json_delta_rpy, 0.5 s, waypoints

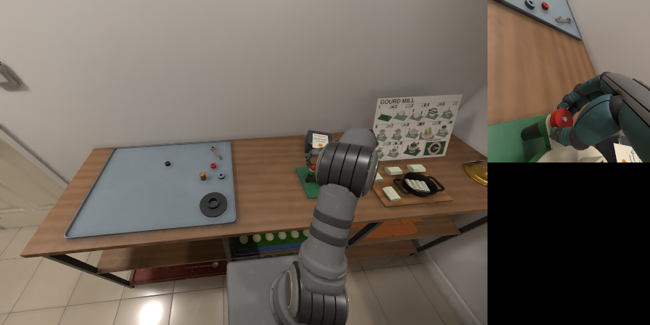R 478 -184 112, 0 0 -100, 74 67 0, 20, tips 12 21 104, 20 53 105, 6 54 105. Base. Head -6 47. Camera 19 151 661, 68 -7 -73, -10 -99 0

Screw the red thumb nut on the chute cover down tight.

{"arm": {"position": {"x": 0.1, "y": -0.7, "z": 0.6}, "rotation": {"roll": -0.1, "pitch": 0.0, "yaw": -32.5}, "grip": 0.06, "thumb": {"thumb_x": 2.6, "thumb_y": 16.7, "thumb_z": -5.0}, "index": {"index_x": -1.9, "index_y": -9.3, "index_z": -3.2}, "middle": {"middle_x": -0.6, "middle_y": -8.5, "middle_z": -3.3}}, "base": {"forward": 0.0, "left": 0.1, "turn_left": 0.0}, "head": {"pan": -0.1, "tilt": 0.0}}
